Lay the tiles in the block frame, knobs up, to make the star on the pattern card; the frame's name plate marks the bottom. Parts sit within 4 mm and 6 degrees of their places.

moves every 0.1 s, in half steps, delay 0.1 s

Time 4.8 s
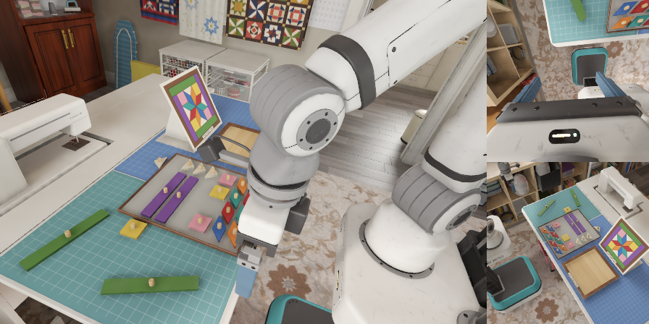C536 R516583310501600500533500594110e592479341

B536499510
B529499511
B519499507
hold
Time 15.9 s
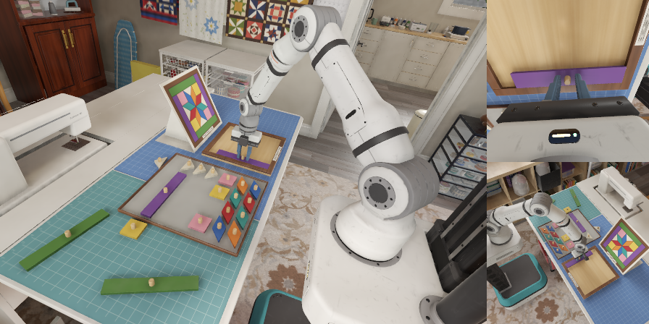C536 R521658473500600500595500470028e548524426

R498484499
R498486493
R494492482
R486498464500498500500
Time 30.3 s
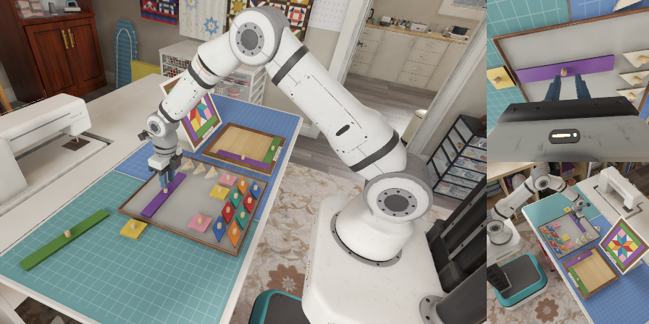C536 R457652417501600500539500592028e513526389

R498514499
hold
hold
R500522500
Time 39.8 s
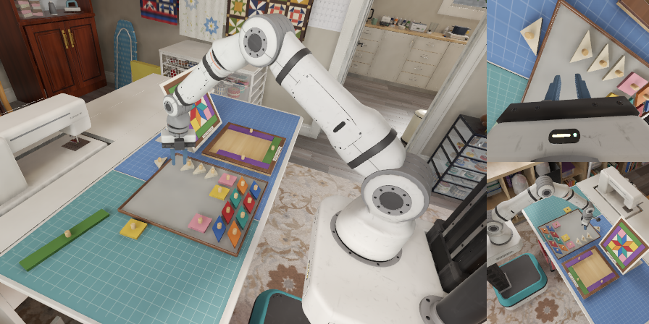C536 R460650441500600500596500528028e518529403

R433512412500482500500
R433512412499482502500
R432512413499480502500
R432514413500480500500
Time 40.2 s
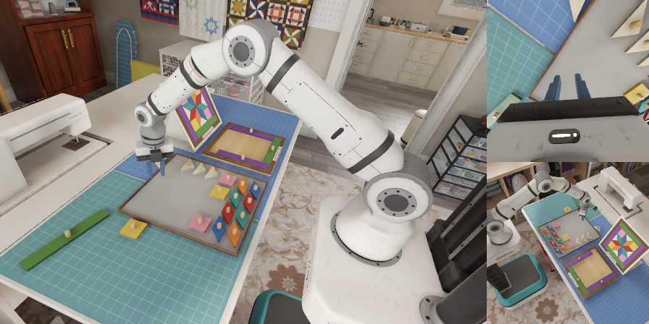C536 R445650421500600500591500541028e510531392

R433514412500482500500
R432514410500482500500
R432514413499480502500
R432514413499480502500
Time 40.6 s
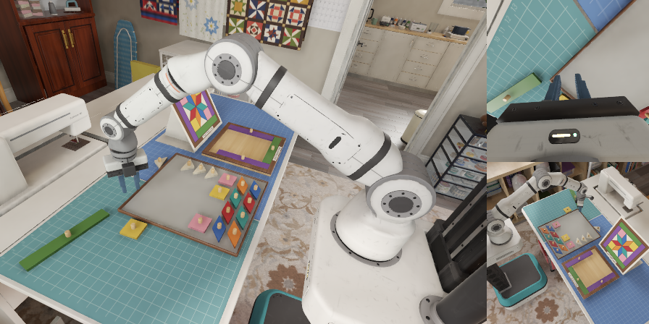C536 R430650402500600501584500554028e503537381

R432514413500482500500
R433514412500482500500
R432514413500480500500
R435516416499480502500
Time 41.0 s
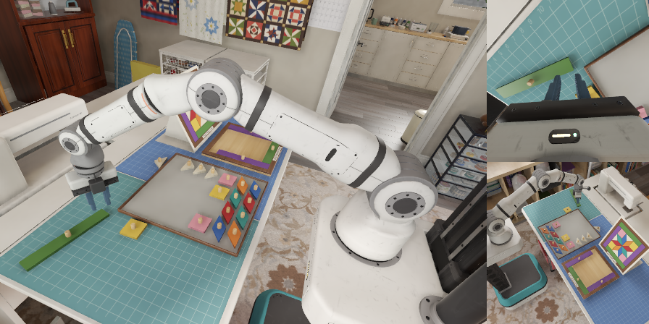C536 R415651384500600500575499566028e496547370

R441520424499484502500
R452524439500488500500
R467526456500490500500
R481526476
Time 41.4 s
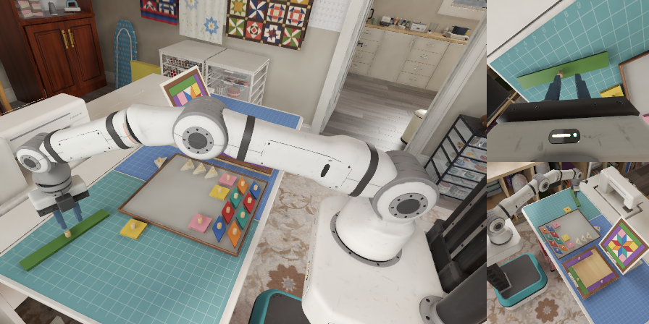C536 R403653369501600500567499574028e491562361

R492520491
hold
hold
hold
R500522500
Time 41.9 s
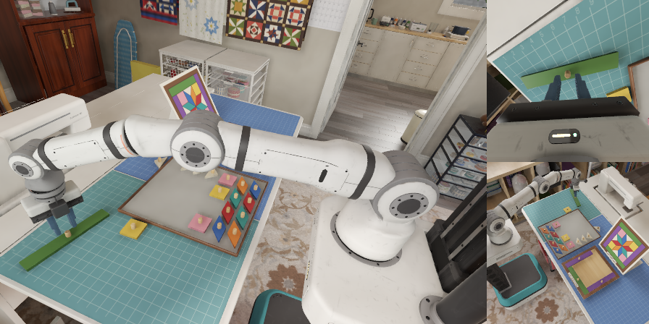C536 R402655366500600500566500575028e490569360

R500532500
R500538500
R500538500500500500472
R500532500
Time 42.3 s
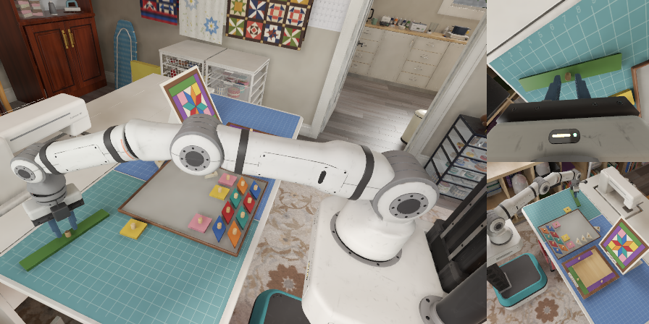C536 R402658366500600500566500575028e490572360

hold
R500514500
hold
hold
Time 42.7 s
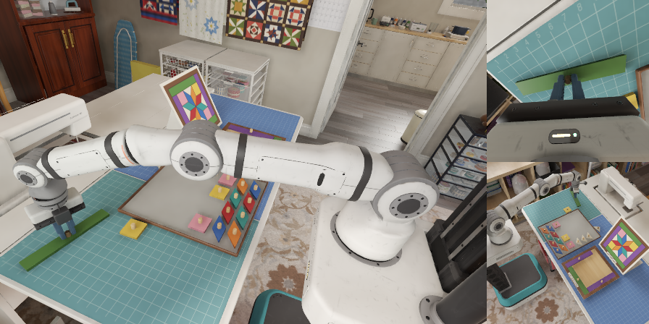C536 R402661366500600500566500575012e490574360

R501496498
R503478500
R505458504
R509452511500498500500
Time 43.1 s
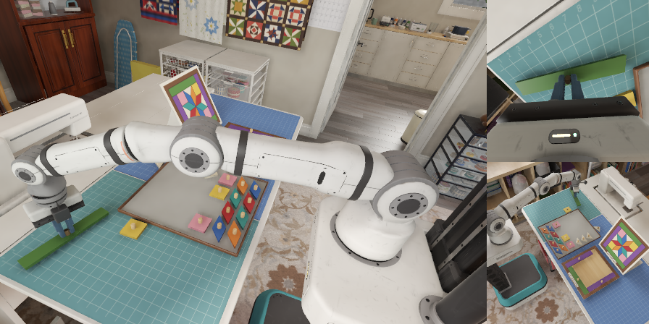C536 R402658366500600500566500575011e490571360

R521464525
R536482541500498500500
R552494560500498500500
R563500574500496500500
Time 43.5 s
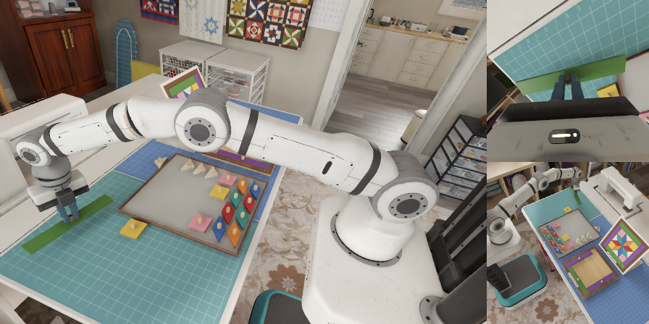C536 R406648372500600500565500576011e492556362

R569504582500496500500
R568508584500496500500
R568508584501496498500
R567508585501496498500
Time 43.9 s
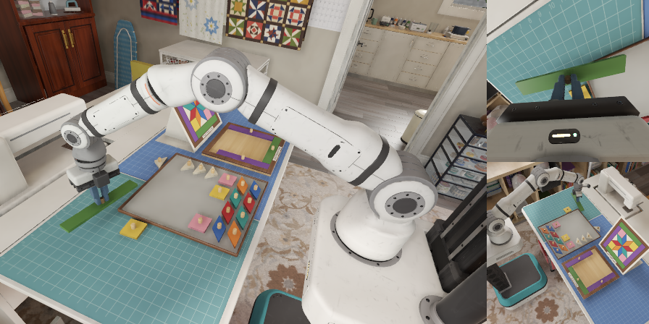C536 R420646388499600500563501578011e499540372

R567508588
R567510588498496499500
R565510587
R565510587501496498500
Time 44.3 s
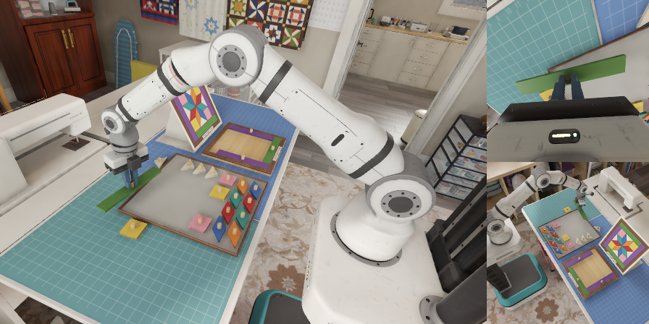C536 R435646407500600500561501579011e506532382

R564508588501496498500
R564510588500496500500
R563510590500496500500
R561512589501496498500
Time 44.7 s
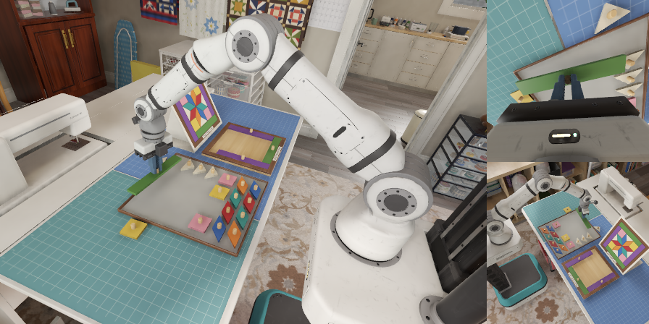C536 R448645426500600499559501581011e513528393

R560512590501496498500
R560512590
R560512593500496500500
R559512592
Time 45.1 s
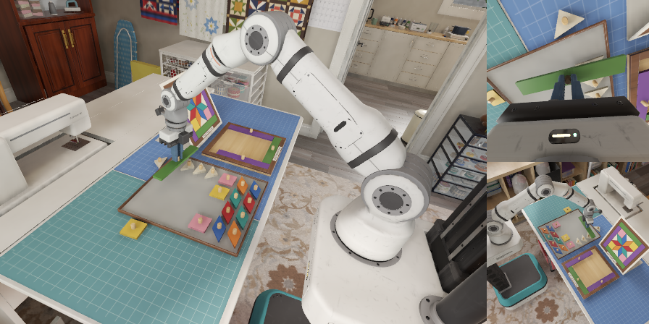C536 R462645446500600499556500583011e520528404

R559514592503496500500
R557514593503496500500
R556512595500496500500
R557512593500496500500
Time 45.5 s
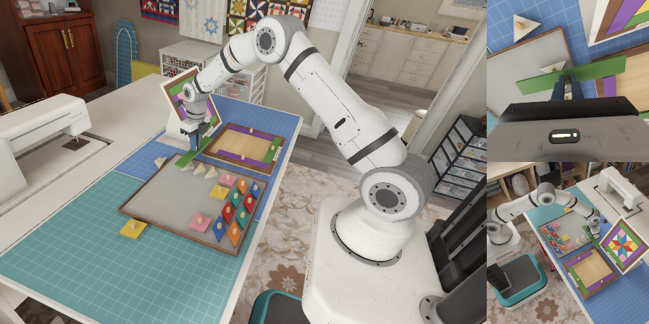C536 R474646466500600500554500584011e527531414

R554514593501496498500
R553514592501496498500
R550516590
R547516584502498501500
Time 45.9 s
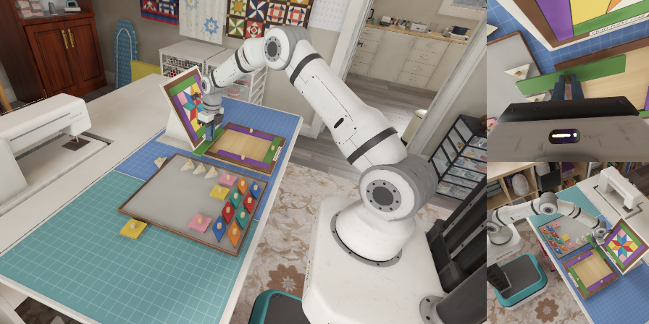C536 R486646486500600500551500586011e534537425

R540516571502496501500
R532520558
R523526543
R517532530
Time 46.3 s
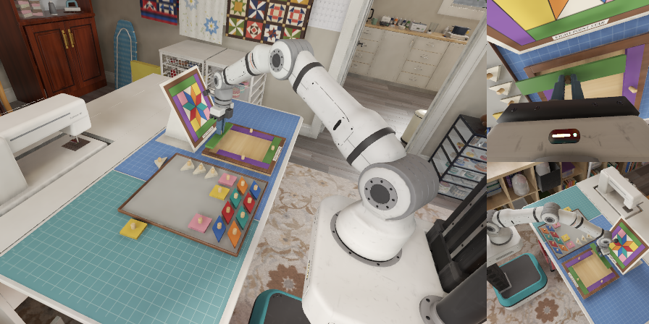C536 R495648502500600500549500587011e539546433

R508536515
R505538507
R500532503
R500526500
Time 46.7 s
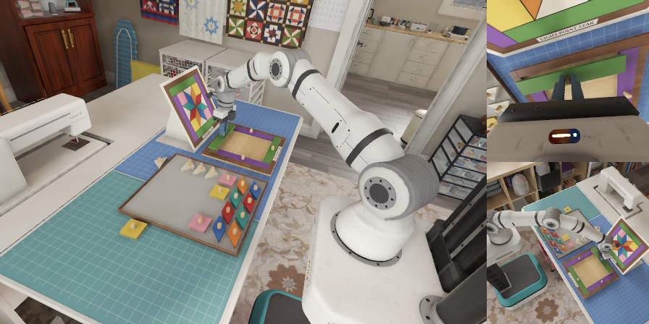C536 R497653506500600500549500587011e540552435

R500518500500498500500
hold
hold
hold
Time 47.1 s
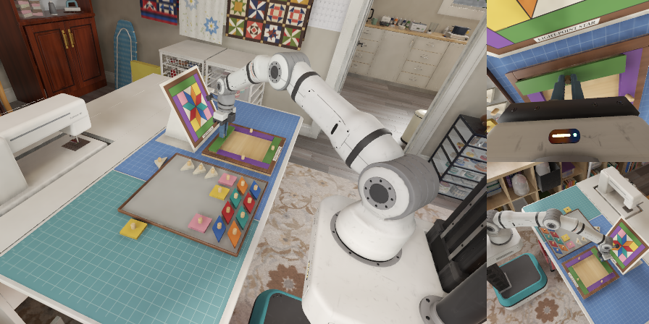C536 R497655507500600500548500588011e540554436

R500512500
R500514500
R498518499
R498520499
R498522499
R498522499
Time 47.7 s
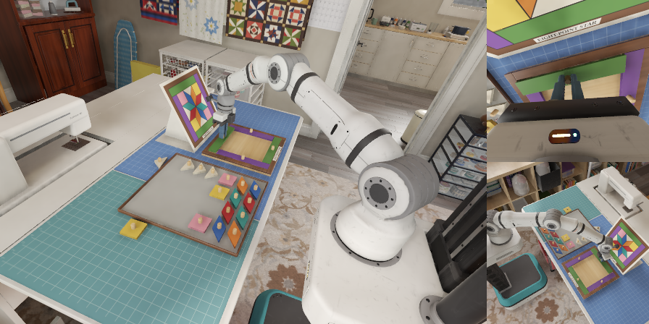C536 R497656506500600500548500588011e539554436

R496520499
R497516500500500500500
R497516500
hold
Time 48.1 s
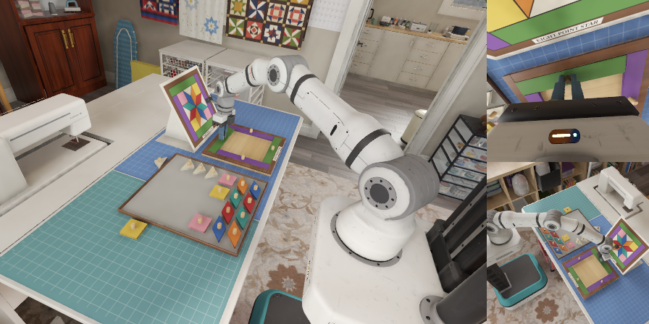C536 R497658506500600500549500587011e539556436

hold
R500502500500500500500
hold
hold
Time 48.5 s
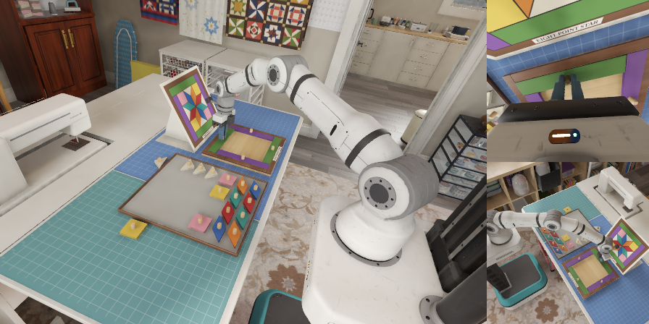C536 R497657506500600500549500587011e539556436

hold
hold
R500512500500500500516
hold
hold
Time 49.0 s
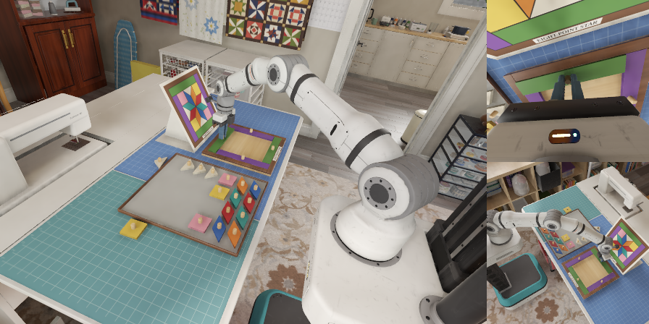C536 R497657506500600500549500587014e539555436

hold
R500508500
R498500499
R497494497
